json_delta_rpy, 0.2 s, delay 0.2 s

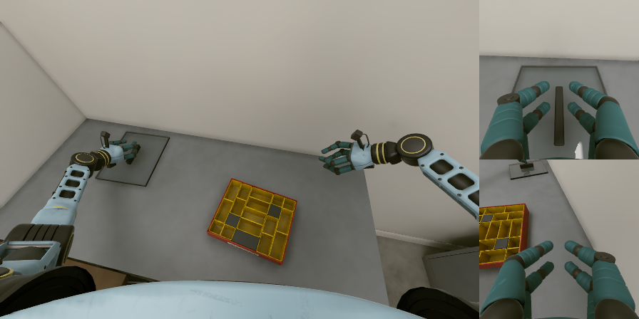R 501 -271 182, 31 68 -67, 91 -42 0, 15, tips 19 -16 131, 19 16 131, -19 16 131, -19 -16 131. L 602 503 68, 81 -9 -57, -11 -99 0, 27, tips 19 22 131, 19 -22 131, -19 -22 131, -19 22 131. Base. Head 3 56. Camera 125 4 707, 56 3 -83, 5 -100 0

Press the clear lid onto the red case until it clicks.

{"left": {"position": {"x": 0.1, "y": -0.6, "z": -5.0}, "grip": 0.16, "thumb": {"thumb_x": 0.0, "thumb_y": -2.5, "thumb_z": 0.0}, "index": {"index_x": 0.0, "index_y": 2.4, "index_z": 0.0}, "middle": {"middle_x": 0.0, "middle_y": 2.5, "middle_z": 0.0}, "ring": {"ring_x": 0.0, "ring_y": -3.0, "ring_z": 0.0}}}
